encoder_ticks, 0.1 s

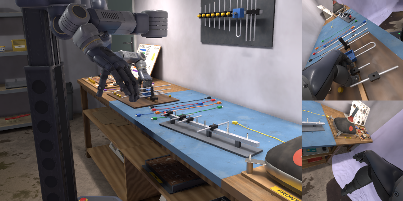R joints 5 88 87 124 -55 -104 -103, 291 -459 264, 0 0 -100, 94 -34 0, 96, tips 15 -12 123, 21 106 124, 4 106 125, -13 107 122, -28 104 102. L joints 93 54 -54 38 73 -107 -113, 232 573 43, -12 -13 -98, -56 83 -4, 17, tips 15 -24 125, 15 -69 126, 6 -43 74, -10 -40 66, -21 -39 60. Torso joints 582. Base. Camera 464 -1270 452, -9 97 -24, 100 9 -4
2101,3053,3034,3459,1426,862,876,96,15,-12,123,21,106,124,4,106,125,-13,107,122,-28,104,102,3103,2660,1433,2486,2875,834,762,17,15,-24,125,15,-69,126,6,-43,74,-10,-40,66,-21,-39,60,582,0,0,2048

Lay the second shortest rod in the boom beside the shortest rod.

2100,3053,3034,3459,1426,862,877,96,15,-12,123,21,106,124,4,106,125,-13,107,122,-28,104,102,3102,2659,1433,2482,2874,838,760,17,15,-24,125,15,-69,125,6,-44,74,-10,-40,66,-21,-39,60,582,0,0,2048
